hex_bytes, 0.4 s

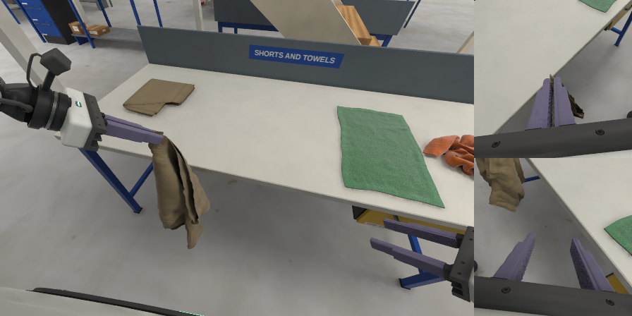R 344 455 163, -51 63 59, 76 1 65, 60. L -193 308 335, 60 70 40, 56 -2 -83, 4. Base. Head 9 49. Camera 1365, 0 75 66, 100 0 0

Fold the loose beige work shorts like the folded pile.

88978E87D8A2914798873A7892A70F6F58C28E6FFF800800800800800
